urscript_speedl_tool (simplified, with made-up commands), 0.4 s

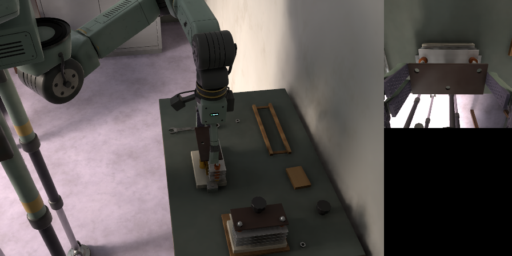R 35 649 643, 0 100 0, 12 0 -99, 107. Base. Camera 1528, -1 69 73, 100 1 0

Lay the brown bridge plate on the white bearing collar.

speedl(in_tool([0.000, 0.000, 0.014, 0.00, 0.00, 0.00]), a=5)
rq_move(36)
set_base([0.000, 0.000, 0.000])
